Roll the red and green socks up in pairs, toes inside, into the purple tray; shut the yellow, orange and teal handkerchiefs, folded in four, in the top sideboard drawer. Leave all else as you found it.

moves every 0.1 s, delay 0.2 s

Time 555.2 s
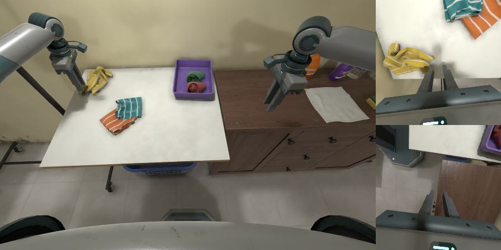C556 R574623355500600499497501600028e642554304 L373636397488599501510502401029e362570313 E500556

L483510510499522504500
L480514509500520504500
L479519507500518504500
L481522505500513503500
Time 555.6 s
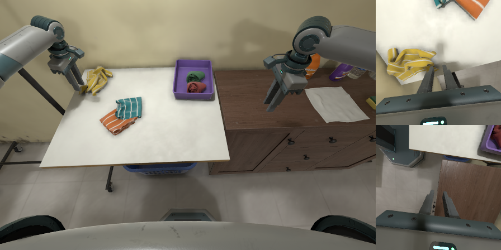C556 R574623355500600499497501600028e642554304 L367640401484599503484500401029e363570314 E500556

L484522503500508502500
L491516501
hold
hold
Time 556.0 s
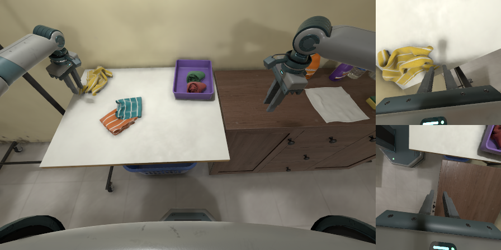C556 R574623355500600499497501600028e642554304 L361648402482598505472499404029e364573314 E500556

hold
hold
L500501499
L499503498
L499507497
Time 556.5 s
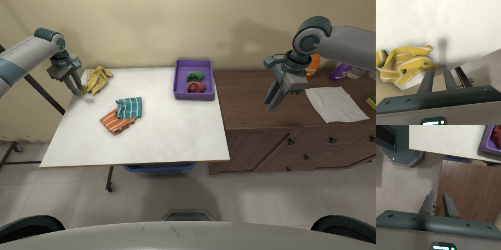C556 R574623355500600499497501600028e642554304 L361649402482598505472500404029e364574314 E500556

L499509497
L499509497
L499507497
hold
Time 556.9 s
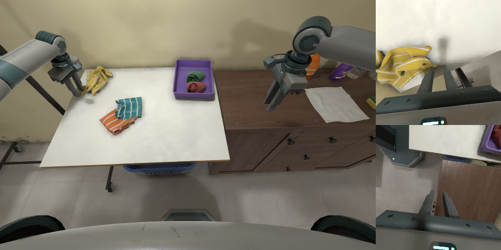C556 R574623355500600499497501600028e642554304 L361652402482598505472500404029e364575314 E500556

hold
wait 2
L500500499
hold
hold
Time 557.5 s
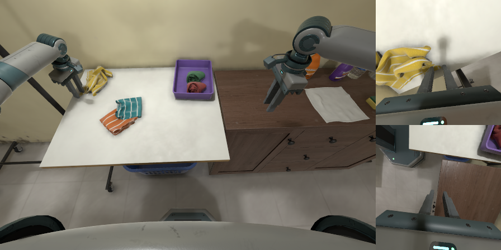C556 R574623355500600499497501600028e642554304 L361653402482598505472500404029e364576313 E500556

hold
L500500499
hold
L501500501
L502500503500500500491
L502500505
L502500506500500500490
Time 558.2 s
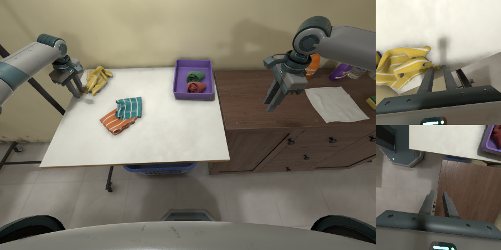C556 R574623355500600499497501600028e642554304 L361653402482598505472500404019e365576314 E500556

L502500506
L502500506500500500495
hold
hold
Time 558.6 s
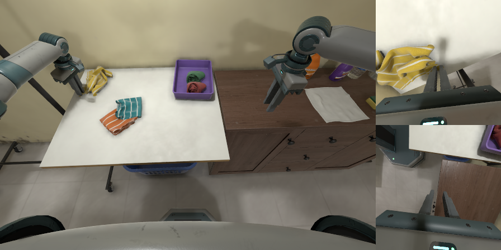C556 R574623355500600499497501600028e642554304 L361653405482598505472500404000e367576316 E500556

hold
hold
L500501499
hold
hold
L500500499
hold
hold
L499501499
hold
L500500499
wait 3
L500501499
hold
L500500499
hold
hold
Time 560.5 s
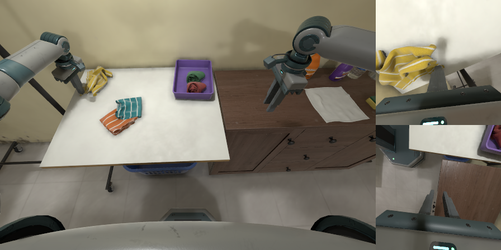C556 R574623355500600499497501600028e642554304 L362653405482598505472500404000e368576317 E500556

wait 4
L499501499
hold
L500500499
hold
hold
L500501499
hold
hold
L500500499
hold
hold
hold
L499501498
hold
L500500499
hold
hold
L499501499
hold
L500500498
hold
hold
L499501499
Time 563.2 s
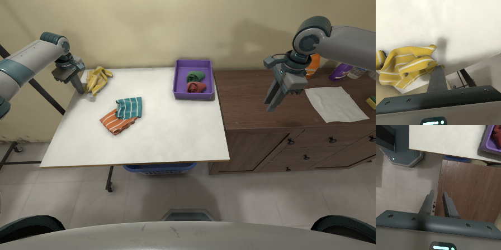C556 R574623355500600499497501600028e642554304 L362653405482598505472500404000e368576317 E500556

hold
hold
hold
L500498499500500500507
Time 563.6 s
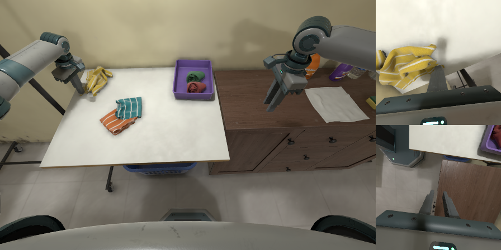C556 R574623355500600499497501600028e642555304 L361653405482598505472500404000e368576317 E500556

L500495499501500499515
L501492499502501498500
L500489498503501497517
L499492495503501496500
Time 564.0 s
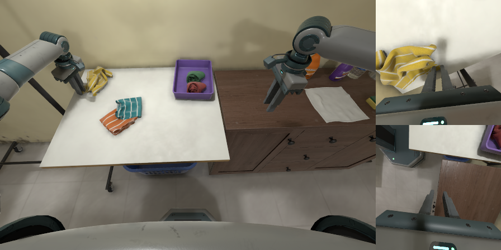C556 R574623355500600499497501600028e642554304 L362652405483598506471501404015e367575316 E500556

L497496493503501495507
L496501493503501495500
L498505495
L499507497
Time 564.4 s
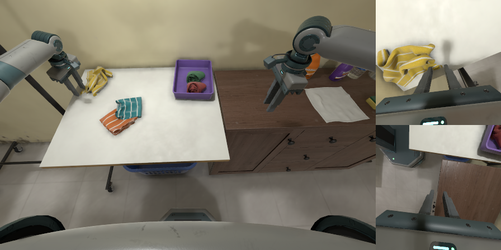C556 R574623355500600499497501600028e642554304 L361651404488599510470506405039e363575312 E500556

L501506498501500499500
L501503499
hold
hold
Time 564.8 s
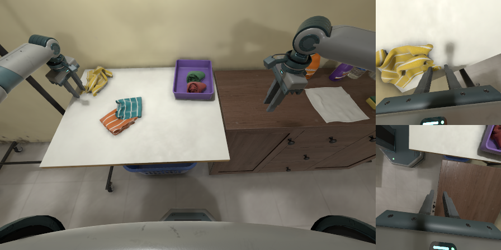C556 R574623355500600499497501600028e642554304 L361653403490599511470508405039e362577311 E500556

hold
L500500499
hold
L500501499
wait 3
L501501501
L501501504500500500490
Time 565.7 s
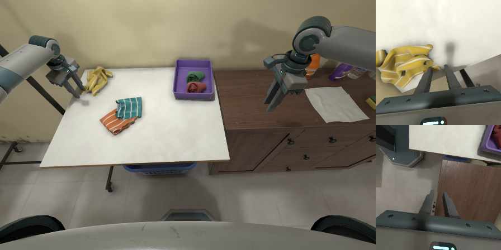C556 R574623355500600499497501600028e642555304 L361653404490599511470508405039e362577311 E500556

L502501506
L503501508501500500484
L503500507
L503500507501500500490
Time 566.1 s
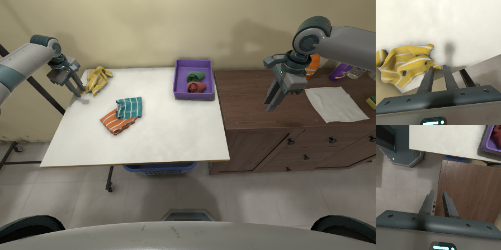C556 R574623356500600499497501600028e642555304 L361654406490599510470507405020e364577313 E500556

L503500506
L502500505501500500495
L501500504501500500495
hold
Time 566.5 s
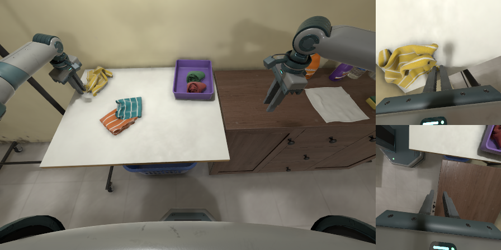C556 R574623355500600499497501600028e642554304 L362654408490599511470508405001e366577315 E500556

L500500500500500500500
L500501499
hold
hold
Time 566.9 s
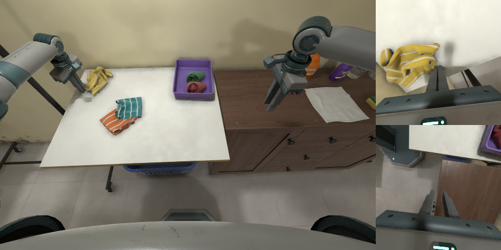C556 R574623355500600499497501600028e642554304 L362654408490599511470508405002e367577316 E500556

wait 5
L500502499
hold
hold
L500501498
hold
hold
hold
L500502499
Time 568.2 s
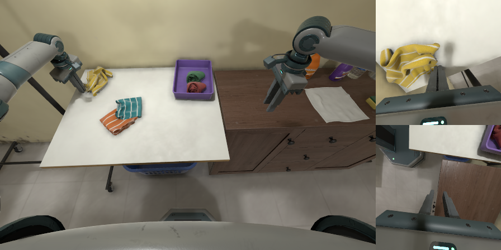C556 R574623355500600499497501600028e642555304 L362654408490599511470508405002e367577316 E500556

hold
L500501499
hold
hold
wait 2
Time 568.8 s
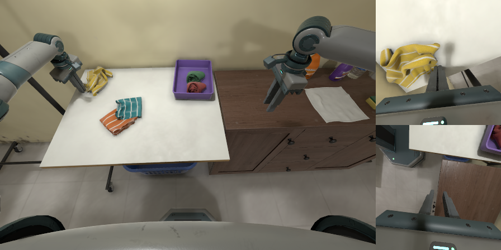C556 R574623355500600499497501600028e642554304 L362654408490599511470508405002e367577316 E500556

hold
hold
hold
hold
L500502498
hold
L500501498
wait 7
L500502498
hold
hold
L500501498
hold
hold
hold
L500502498
hold
L500501498
hold
hold
L501498498
L502496497499500501500
L503492496498500502500
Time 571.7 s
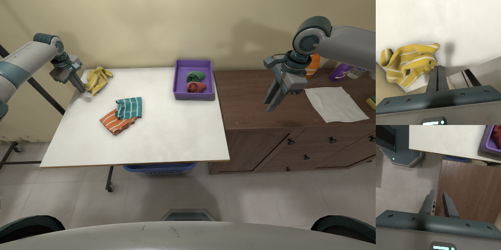C556 R574623355500600499497501600028e642554304 L362654408490599511470508405002e367577316 E500556

L505487496498500502500
L506485495497500502500
L505484495497500502495
L504487496498500502500
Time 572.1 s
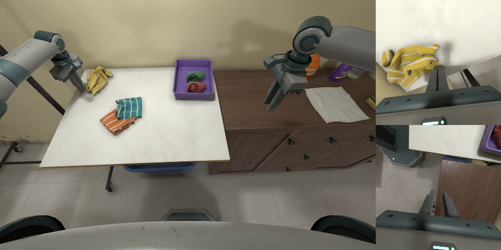C556 R574623355500600499497501600028e642554304 L363650407488599509470505405002e367575316 E500556

L503490497498500502500
L502494497
hold
hold
